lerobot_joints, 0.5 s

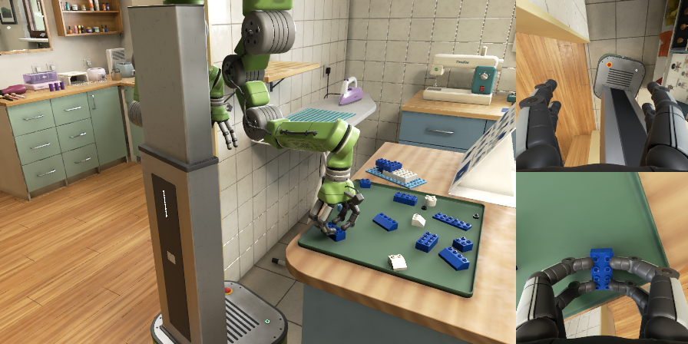R joints 97 -48 71 79 135 126 -127, 45 -475 21, 0 0 -100, -97 25 0, 20, tips 19 -18 130, 18 18 130, -18 17 130, -18 -17 130. L joints 1 -57 30 139 119 148 -141, 192 200 78, 0 0 -100, 18 -98 0, 126, tips 18 74 147, 18 -74 147, -18 -74 147, -18 74 147. Torso joints 756. Base. Camera -705 -986 549, 63 68 -38, 73 -69 -1
{"right_j1.pos": 97.0, "right_j2.pos": -48.0, "right_j3.pos": 70.6, "right_j4.pos": 78.6, "right_j5.pos": 135.5, "right_j6.pos": 126.0, "right_j7.pos": -126.9, "right_grip.pos": 15, "right_thumb_x.pos": 18.5, "right_thumb_y.pos": -17.8, "right_thumb_z.pos": 130.2, "right_index_x.pos": 18.4, "right_index_y.pos": 17.8, "right_index_z.pos": 129.9, "right_middle_x.pos": -18.4, "right_middle_y.pos": 16.6, "right_middle_z.pos": 129.5, "right_ring_x.pos": -18.4, "right_ring_y.pos": -16.6, "right_ring_z.pos": 129.6, "left_j1.pos": 0.8, "left_j2.pos": -56.8, "left_j3.pos": 30.3, "left_j4.pos": 139.4, "left_j5.pos": 119.4, "left_j6.pos": 148.3, "left_j7.pos": -141.1, "left_grip.pos": 100, "left_thumb_x.pos": 18.4, "left_thumb_y.pos": 74.0, "left_thumb_z.pos": 146.6, "left_index_x.pos": 18.4, "left_index_y.pos": -74.1, "left_index_z.pos": 146.5, "left_middle_x.pos": -18.4, "left_middle_y.pos": -74.1, "left_middle_z.pos": 146.5, "left_ring_x.pos": -18.4, "left_ring_y.pos": 74.1, "left_ring_z.pos": 146.5, "t1.pos": 756.5, "forward.pos": 0.0, "left.pos": 0.0, "turn_left.pos": 0.0}

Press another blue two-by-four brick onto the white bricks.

{"right_j1.pos": 92.4, "right_j2.pos": -51.1, "right_j3.pos": 74.9, "right_j4.pos": 80.7, "right_j5.pos": 131.9, "right_j6.pos": 131.7, "right_j7.pos": -126.4, "right_grip.pos": 4, "right_thumb_x.pos": 18.5, "right_thumb_y.pos": -11.8, "right_thumb_z.pos": 127.3, "right_index_x.pos": 18.4, "right_index_y.pos": 7.7, "right_index_z.pos": 126.0, "right_middle_x.pos": -18.4, "right_middle_y.pos": 8.5, "right_middle_z.pos": 125.7, "right_ring_x.pos": -18.4, "right_ring_y.pos": -7.6, "right_ring_z.pos": 125.8, "left_j1.pos": 0.8, "left_j2.pos": -56.8, "left_j3.pos": 30.3, "left_j4.pos": 139.4, "left_j5.pos": 119.3, "left_j6.pos": 148.3, "left_j7.pos": -141.2, "left_grip.pos": 100, "left_thumb_x.pos": 18.4, "left_thumb_y.pos": 74.0, "left_thumb_z.pos": 146.6, "left_index_x.pos": 18.4, "left_index_y.pos": -74.1, "left_index_z.pos": 146.5, "left_middle_x.pos": -18.4, "left_middle_y.pos": -74.1, "left_middle_z.pos": 146.5, "left_ring_x.pos": -18.4, "left_ring_y.pos": 74.1, "left_ring_z.pos": 146.5, "t1.pos": 756.4, "forward.pos": 0.1, "left.pos": 0.0, "turn_left.pos": 0.0}
